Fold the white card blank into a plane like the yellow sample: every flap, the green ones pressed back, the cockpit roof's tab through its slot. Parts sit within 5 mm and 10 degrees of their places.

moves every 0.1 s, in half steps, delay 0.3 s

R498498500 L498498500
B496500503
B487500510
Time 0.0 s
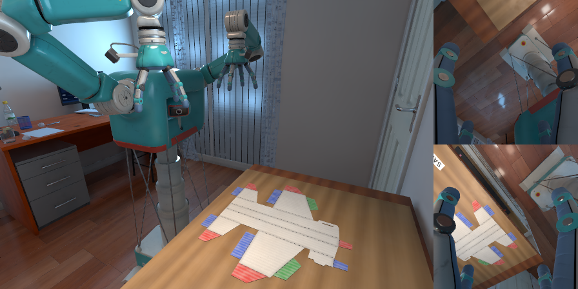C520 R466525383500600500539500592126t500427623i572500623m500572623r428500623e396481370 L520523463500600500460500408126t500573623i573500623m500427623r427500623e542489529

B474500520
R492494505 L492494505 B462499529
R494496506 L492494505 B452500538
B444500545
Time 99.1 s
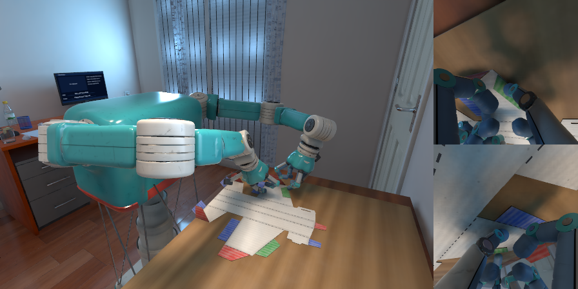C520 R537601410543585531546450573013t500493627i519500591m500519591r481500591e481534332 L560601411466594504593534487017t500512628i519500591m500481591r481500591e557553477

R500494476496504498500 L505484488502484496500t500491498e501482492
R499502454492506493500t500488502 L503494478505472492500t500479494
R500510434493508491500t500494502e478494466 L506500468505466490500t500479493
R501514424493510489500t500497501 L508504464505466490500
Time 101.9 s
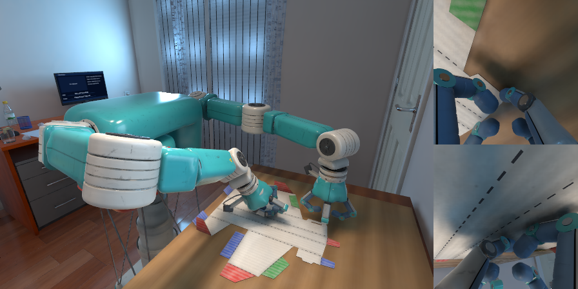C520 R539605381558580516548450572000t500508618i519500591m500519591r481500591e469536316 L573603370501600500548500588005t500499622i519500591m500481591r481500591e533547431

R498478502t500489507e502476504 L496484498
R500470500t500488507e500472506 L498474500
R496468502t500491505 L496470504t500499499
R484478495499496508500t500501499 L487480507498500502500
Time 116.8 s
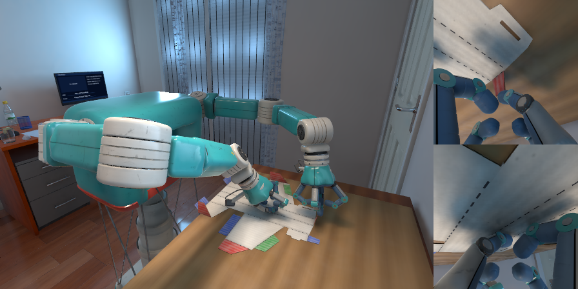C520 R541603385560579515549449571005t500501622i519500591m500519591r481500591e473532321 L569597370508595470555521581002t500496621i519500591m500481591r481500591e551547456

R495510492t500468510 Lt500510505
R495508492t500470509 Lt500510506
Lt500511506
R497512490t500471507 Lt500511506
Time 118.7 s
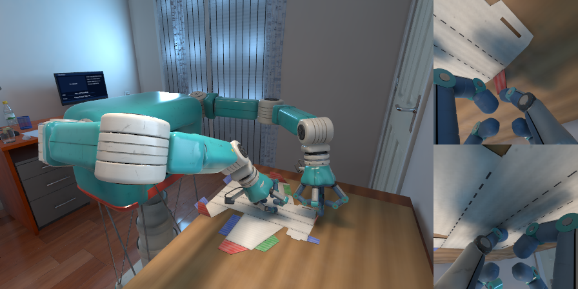C520 R540602384559580514550450571012t500494625i519500591m500519591r481500591e472530321 L569597369508595470555521581005t500499623i519500591m500481591r481500591e551547455

R498490498t500490504 L513504493
R496492496498494504500t500493503 L513482493t500503501
R493496485491482507500t500496501 L506486494t500496498
R490496477487472509500t500499500 Lt500491496
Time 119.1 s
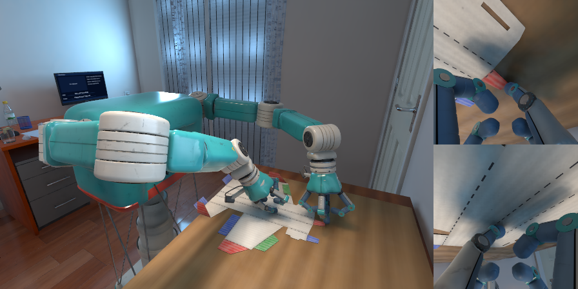C520 R540600384559580515550450571019t500487629i519500591m500519591r481500591e472529320 L572601367507595471555521581015t500509628i519500591m500481591r481500591e549549452

R488498473487468509500t500502499 Lt500490495
R488498469487468509500t500505499e484474493 L498490502t500493496
R486496467485468509500t500512495 L494470506496498504500t500496498
R484496465485468509500t500512495 L481458513492496505500e518480531
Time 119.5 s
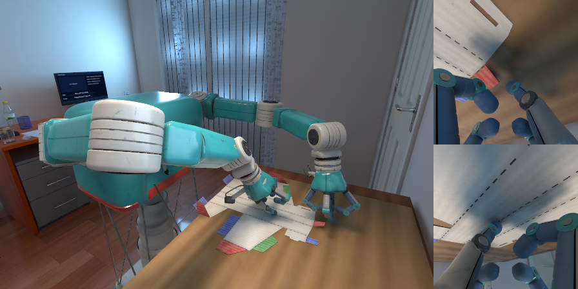C520 R539599381552584518541458581022t500484630i519500591m500519591r481500591e469524319 L574599367507596471555521581012t500506626i519500591m500481591r481500591e548548450

R483498461485468511500t500510495 L460468527492496505500
R481498459485468511500 L441484540492496505500
R483498459487466511500 L428494549492496505500
R481500459487466511500 L419498547492496505500
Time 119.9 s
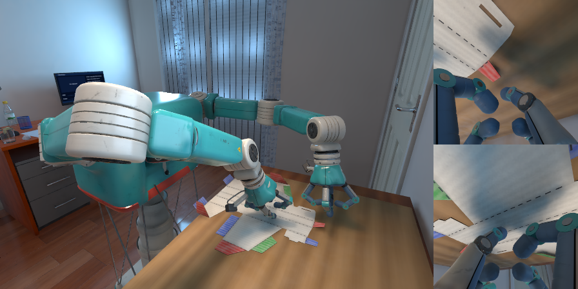C520 R535600373541589520523469592010t500497625i519500591m500519591r481500591e465521316 L571593368505595468552525581006t500500623i519500591m500481591r481500591e552545457

R481498457485466509500e485502485 L410500532491496507500
R481498457485466509500e487502487 L405500516491498507500
R481498457485468511500e487504487 L400498497492498505500
R481500459487468511500e493506491 L401500483492496505500
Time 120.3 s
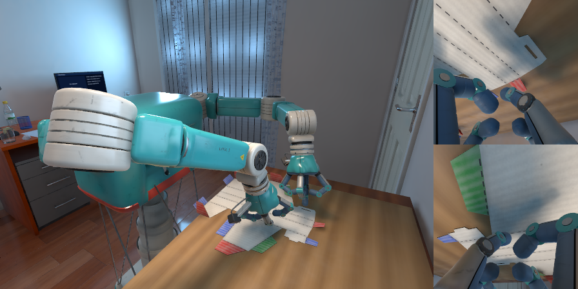C520 R532600364529594519502479598006t500500623i519500591m500519591r481500591e462522312 L555592377503592462549532581006t500500623i519500591m500481591r481500591e556547470

R485498457487466509500e492502493 L405498480492496505500
R485498459485466509500 L411502482492496505500
R486498463485468509500 L421510485491496507500
R494498470485468511500 L439522488491496507500
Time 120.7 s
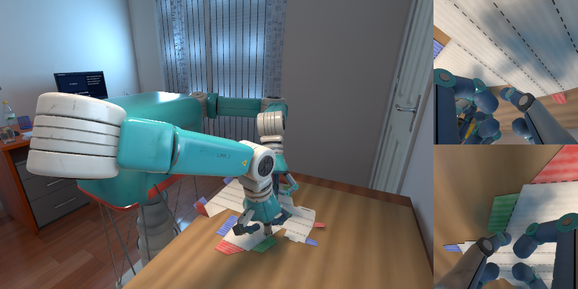C520 R528600354517597516479488597006t500500623i519500591m500519591r481500591e460523310 L534592376500590456545540580006t500500623i519500591m500481591r481500591e555548467

R507500482485468511500 L466538494492496505500
R518502497485468511500 L486540499492498503500
R520508503485468509500 L498522502
R514512507487472507500 L498508502
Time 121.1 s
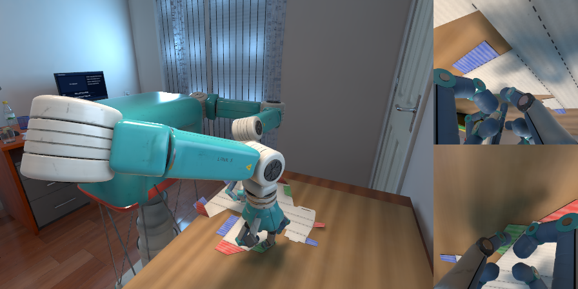C520 R526600346507599508457496590006t500500623i519500591m500519591r481500591e461524311 L519596372497587450541547578006t500500623i519500591m500481591r481500591e554553463

R506512504494486504500 L500508500500500500500
R500512502498496502500 L500516500
R500510500 L500518500
R498510502 L498518500
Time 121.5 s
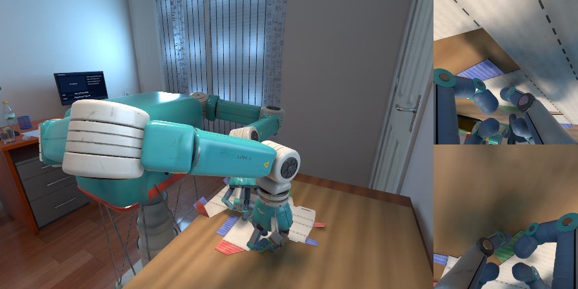C520 R529602347500600500438500579006t500500623i519500591m500519591r481500591e468526316 L519601372496585448540549577006t500500623i519500591m500481591r481500591e553557464

R496510502
Rt500498502
Rt500497502
R496510504 Lt500507504
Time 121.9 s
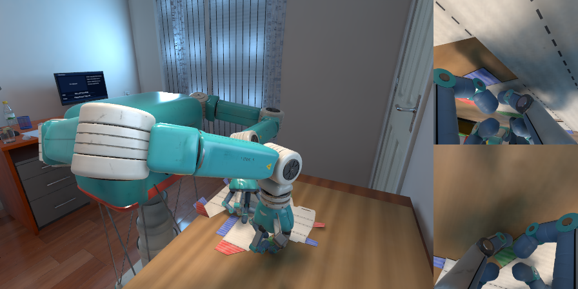C520 R530603347500600499438501579004t500502622i519500591m500519591r481500591e468527317 L519604372496585447540550577000t500494620i519500591m500481591r481500591e553559464

R496506504t500496502e502500502 L498500500t500508505
R496496504t500496503e500494502 L498486500t500509505
R496486504t500496503e498488502 L498474500t500510506
R498476502t500496502 L498468502t500509505
R498474500t500499500 L496474500t500501501
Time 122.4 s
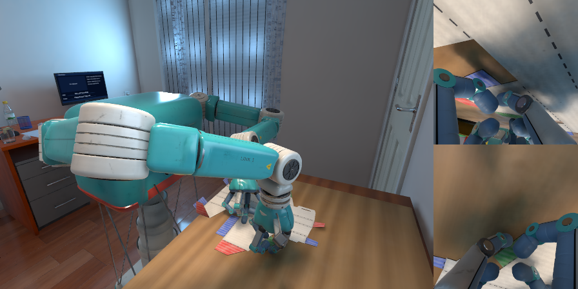C520 R530603347500600499438500579005t500501622i519500591m500519591r481500591e468526317 L519604372496585447540550577001t500495620i519500591m500481591r481500591e553558464

R494490496t500502499 L488496495500504500500t500497498
R492506493500502500500 L484510493500506500500
R490512493500504500500t500502499 L490510495t500497498
R492510495 L498504500
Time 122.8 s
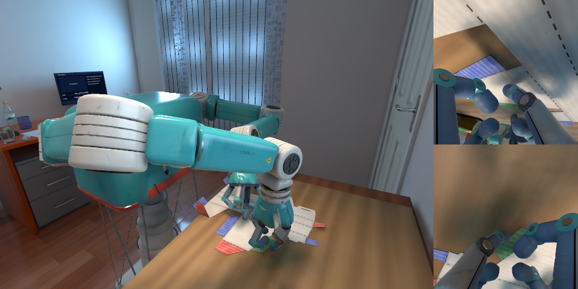C520 R529600347499600499438500579008t500498624i519500591m500519591r481500591e467524317 L518599372496585448540549577010t500504626i519500591m500481591r481500591e553556463

R494512498 L500508500
R498512500 L498516500
R500510500 L498520500
R498512502 L498518502
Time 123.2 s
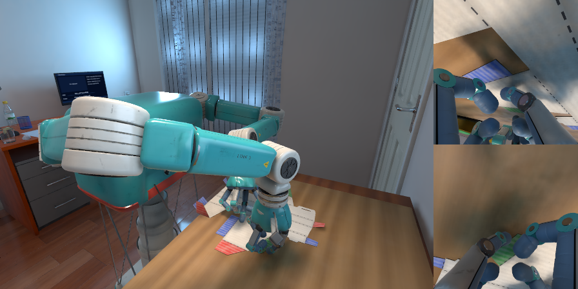C520 R528602345499600499439500580006t500500623i519500591m500519591r481500591e466525315 L517601371495585448542549576006t500500623i519500591m500481591r481500591e553557462

Rt500498501
Rt500497502
Rt500496502 Lt500508505
Rt500496503 Lt500509506
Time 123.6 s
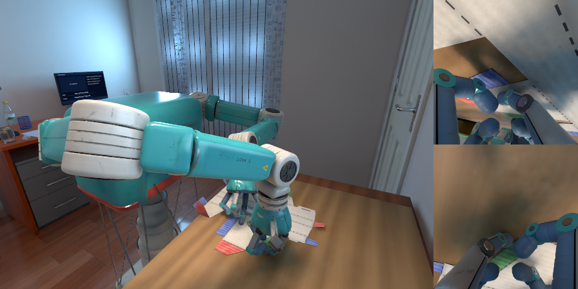C520 R528603345500600499440501580004t500502622i519500591m500519591r481500591e466526315 L517604371495585447542550576000t500494619i519500591m500481591r481500591e553559463

R496510506t500495503 Lt500510506
R493508508
R489508513t500495503 Lt500511506
R485510521t500495503 Lt500512507
R483512521506500504500 Lt500513507
R487514515517500515500t500501500 Lt500514508
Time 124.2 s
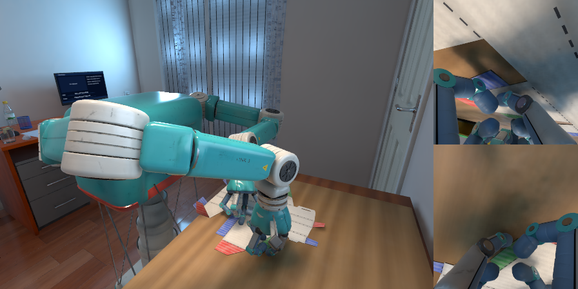C520 R528603345500600499440501580006t500500623i519500591m500519591r481500591e466525315 L517604371495585447542550576000t500494619i519500591m500481591r481500591e553559463

R494516506529500522500t500502499 Lt500515508
R496516504534498526500 Lt500516508
R496516504531498522500t500505498e516538503 Lt500517509
R494516506517498513500t500505498e510522505 Lt500518509
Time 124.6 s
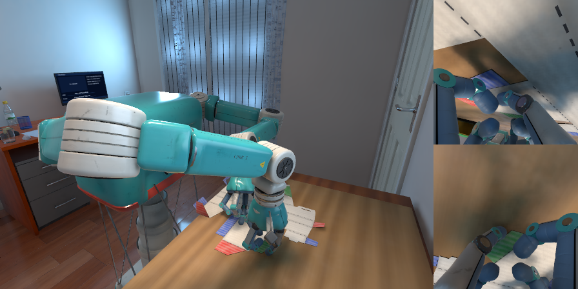C520 R526602347495600505440493580014t500492627i519500591m500519591r481500591e466528314 L517604371495585447542550576001t500495620i519500591m500481591r481500591e553559463

Rt500505498 Lt500519509e500498498
R494508506t500504498 Lt500518508
Rt500504498 Lt500519508
R496506506506500506500 Lt500520509
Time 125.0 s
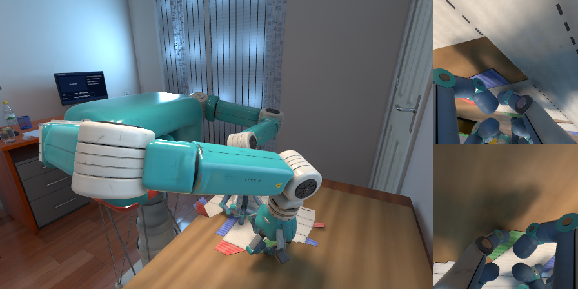C520 R527603347484597521442474577008t500498624i519500591m500519591r481500591e468532315 L517604371495585447542550576001t500496621i519500591m500481591r481500591e553558462

R496504502515500513500t500504498 Lt500521509
R498502502523500518500 Lt500522509
R496496502523500518500 Lt500522509
R494492506519498515500 Lt500523509
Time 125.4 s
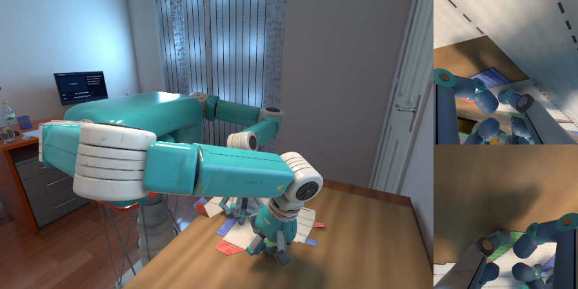C520 R527603347482596523443470576007t500499624i519500591m500519591r481500591e469534316 L517604371495584447542550576002t500497621i519500591m500481591r481500591e553558462

R493488508t500506497
R493488512 Lt500523510
R491488511t500508495 Lt500523510
R495494508500500500500t500509495 Lt500524510
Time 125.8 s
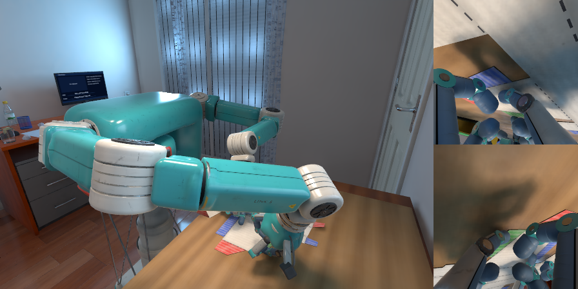C520 R526602347472589536447454571010t500496625i519500591m500519591r481500591e471539317 L517603370495584447542550576003t500498621i519500591m500481591r481500591e553558462

R504504496492500493500t500511494 Lt500524509
R509512489483500489500t500512493 Lt500527509
R509516489475500482500 Lt500528509
R507514492477500482500t500498501e488474493
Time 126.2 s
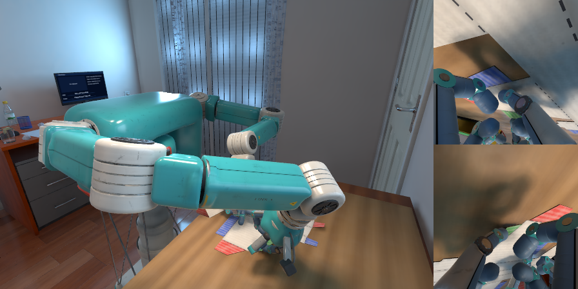C520 R526600347473590535447455572010t500496625i519500591m500519591r481500591e470538317 L517603371495584446542551575003t500497623i519500591m500481591r481500591e553558463

R502506496487500489500t500495503 Lt500526509
Rt500495503 Lt500526509
Rt500495503 L502518504
Rt500495503
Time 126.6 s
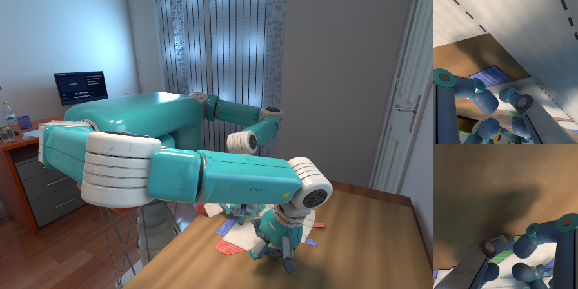C520 R528604345483596521442473577001t500505620i519500591m500519591r481500591e469533316 L516603370495584446542551575004t500499623i519500591m500481591r481500591e553558462

R500498500496500498500t500494503
R498496504485500489500t500493504 Lt500526509
R498492506475500482500
R497490508471500480500t500493504 Lt500527509
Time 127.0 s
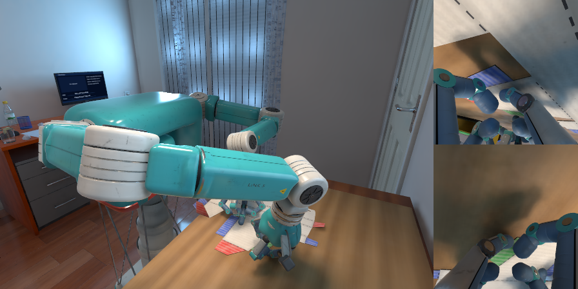C520 R528604345485597519442475578003t500503621i519500591m500519591r481500591e469533316 L516603370495584446542551575004t500499622i519500591m500481591r481500591e553558462

R498494506477500482500 L502514504
R498502504487500489500 L502504506
R500508500 L502504506
R500512500t500499501 L504514506t500525509
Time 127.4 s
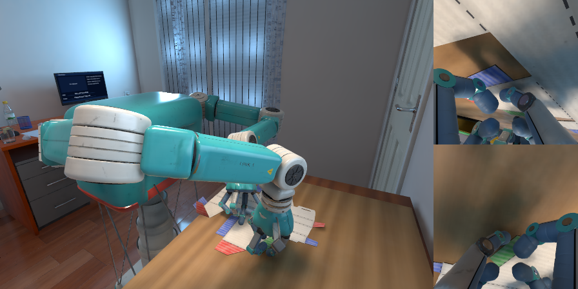C520 R528602345498600501440498580009t500498625i519500591m500519591r481500591e466526315 L516603370495584446542551575006t500500622i519500591m500481591r481500591e553557462

R498514502 L504522504t500525508
L504524504t500524508
Rt500498501 Lt500523508
Lt500522508
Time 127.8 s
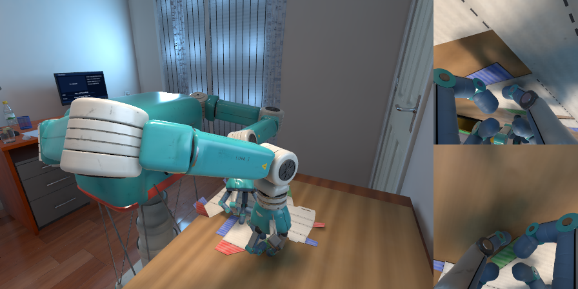C520 R528603345501600499440502580007t500499624i519500591m500519591r481500591e466525315 L516602370495584446542551575008t500502624i519500591m500481591r481500591e553557462

L502520502
Lt500521508
R494512506
R489510511
R483512519e502498502 Lt500521509
R483512521508500507500t500501500e502500502 Lt500520509
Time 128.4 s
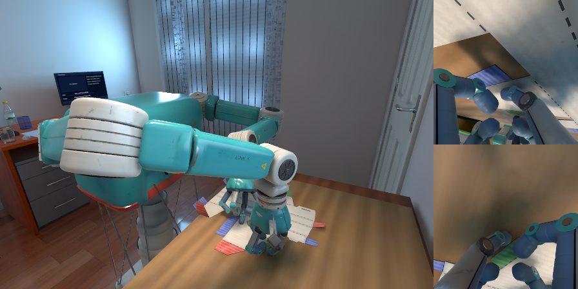C520 R528603345501600499440502580007t500499624i519500591m500519591r481500591e466525315 L517603371495584447542550576006t500501623i519500591m500481591r481500591e553557462

R487514513519500517500 Lt500521508
R494516506528498524500t500508497 Lt500521508
R496516502534498526500t500509496 Lt500521508
R494516504530498524500t500507497 Lt500523508
